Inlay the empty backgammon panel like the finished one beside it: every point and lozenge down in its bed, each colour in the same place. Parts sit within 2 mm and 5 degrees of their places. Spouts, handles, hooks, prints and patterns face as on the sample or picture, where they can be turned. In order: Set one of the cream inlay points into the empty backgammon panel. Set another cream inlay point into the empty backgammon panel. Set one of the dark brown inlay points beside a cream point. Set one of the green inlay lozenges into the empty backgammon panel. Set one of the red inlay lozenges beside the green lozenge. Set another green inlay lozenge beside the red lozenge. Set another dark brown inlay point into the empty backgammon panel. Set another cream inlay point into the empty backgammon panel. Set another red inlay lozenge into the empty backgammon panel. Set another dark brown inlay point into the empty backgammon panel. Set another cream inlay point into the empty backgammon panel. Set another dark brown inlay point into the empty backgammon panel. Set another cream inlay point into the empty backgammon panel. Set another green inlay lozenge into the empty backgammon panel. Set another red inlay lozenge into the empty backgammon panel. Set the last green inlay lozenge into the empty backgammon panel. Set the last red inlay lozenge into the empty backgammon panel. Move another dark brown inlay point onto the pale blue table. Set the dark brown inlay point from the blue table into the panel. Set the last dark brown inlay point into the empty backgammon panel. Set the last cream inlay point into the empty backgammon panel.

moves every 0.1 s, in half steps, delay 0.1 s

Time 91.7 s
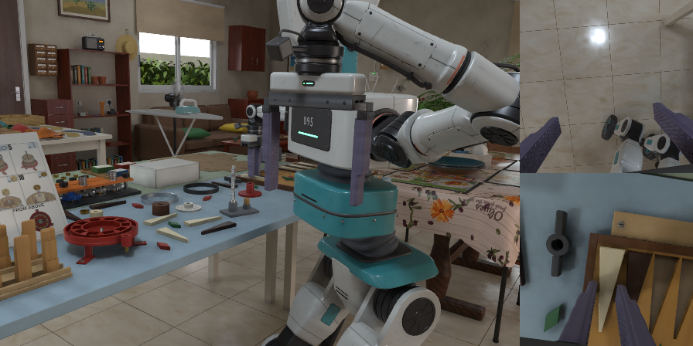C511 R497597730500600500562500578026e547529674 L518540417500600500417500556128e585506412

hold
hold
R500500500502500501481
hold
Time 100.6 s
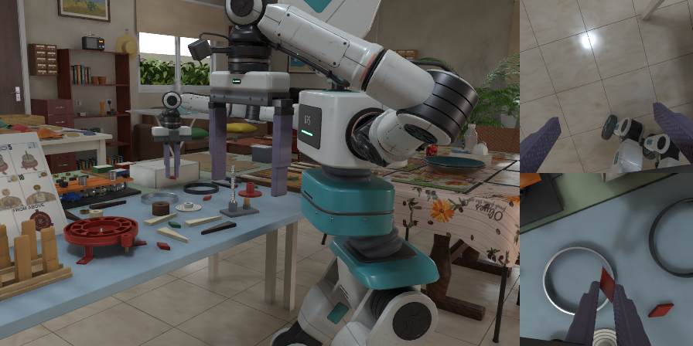C511 R428585659500600500593500537020e498526668 L491540432500600500433500574128e558506411

B495500439
B496500448
L501500498 B497500460
R499500498 B498500474
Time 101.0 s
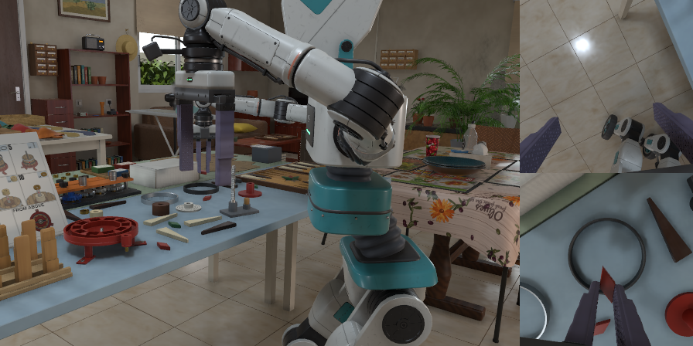C511 R451585682500600500598500520020e524526679 L474540447500600500447500585128e535506415

L501500498
R497500497 L501500496
hold
hold
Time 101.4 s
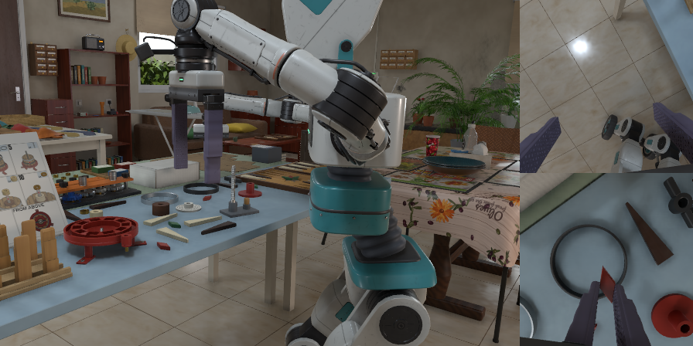C511 R455585685500600500599500517020e530526680 L471540450500600500450500586128e529506417

hold
R516496509500496500500
R536492519500492500500
R562492530500484500500
